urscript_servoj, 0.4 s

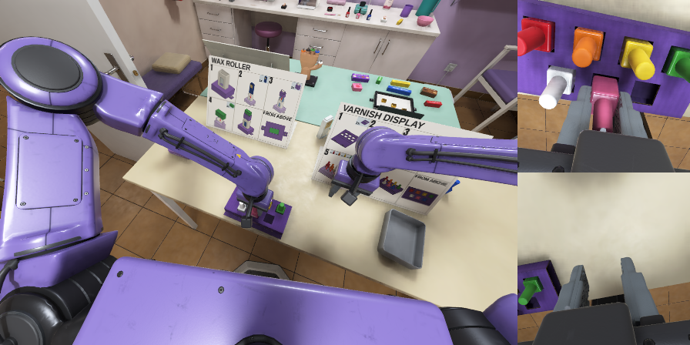R joints 145 48 34 132 -48 -74 98, 380 -200 952, 0 0 -100, -28 -96 0, 36. L joints 123 18 51 126 -60 -60 93, 333 48 873, -1 0 -100, -27 -96 0, 27. Torso joints 733. Base. Head 7 57. Camera 119 9 1435, 53 7 -84, 13 -99 0
servoj([2.5394, 0.8358, 0.5985, 2.2959, -0.8329, -1.2876, 1.7058]) # right
rq_move(157) # right
servoj([2.1518, 0.3060, 0.8863, 2.2036, -1.0436, -1.0393, 1.6154]) # left
rq_move(182) # left
set_torso([0.733])
set_base([0.000, 0.000, 0.0000])
set_head([0.1289, 1.0020])

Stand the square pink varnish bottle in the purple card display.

servoj([2.5409, 0.8367, 0.5985, 2.2964, -0.8317, -1.2888, 1.7056]) # right
servoj([2.0927, 0.2735, 0.8496, 2.1813, -1.1365, -0.9920, 1.6438]) # left
rq_move(206) # left
set_base([0.000, 0.000, -0.0001])
